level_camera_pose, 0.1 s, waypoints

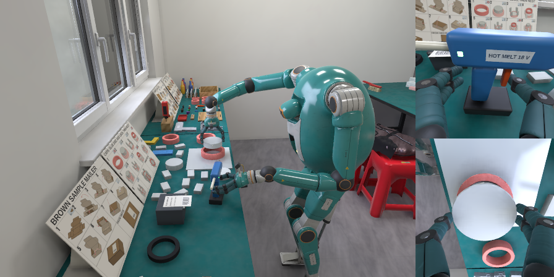R 2 653 1528, 0 100 1, -100 0 0, 108, tips 0 -64 146, 12 61 146, -12 61 147. L 13 674 1072, -95 26 15, 16 1 99, 77, tips 0 48 145, 12 -47 147, -12 -47 147. Base. Camera 761, -2 39 92, 100 4 0
R500663632500600501400500500108t500500500i500500500m500500500 L503668518405526515516501599077t500500500i500500500m500500500 B500500500

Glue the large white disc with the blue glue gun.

R500670632500600501400500501094t500509502i500495501m500491501 L503668518405527516517500599074t500497501i500499500
